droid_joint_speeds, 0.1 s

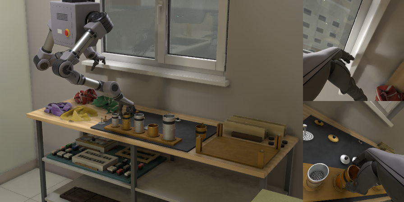R joints -55 -1 121 -12 -30 17, 156 -283 108, 0 0 -100, 99 -17 0, 41, tips 15 19 124, 23 75 125, 5 75 125, -12 42 57, -28 39 51. L joints -22 24 139 155 72 -163, 380 337 285, 21 55 -81, -94 -10 -31, 96, tips 15 12 123, 26 -105 124, 5 -106 125, -16 -106 122, -40 -102 103. Torso joints 646. Base. Camera -1422 -2331 970, 63 72 -28, 76 -65 1

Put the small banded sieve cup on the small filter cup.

[-0.01, 0.01, -0.01, -0.01, 0.01, 0.01, 0.73, 0.000, 0.000, 0.000, 0.000, 0.000, 0.000, 0.000, 0.000, 0.000, 0.000, 0.000, 0.000, 0.000, 0.000, 0.000, 0.00, 0.00, 0.00, 0.00, 0.00, 0.00, 0.00, 0.000, 0.000, 0.000, 0.000, 0.000, 0.000, 0.000, 0.000, 0.000, 0.000, 0.000, 0.000, 0.000, 0.000, 0.000, 0.000, 0.000, 0.000, 0.00]
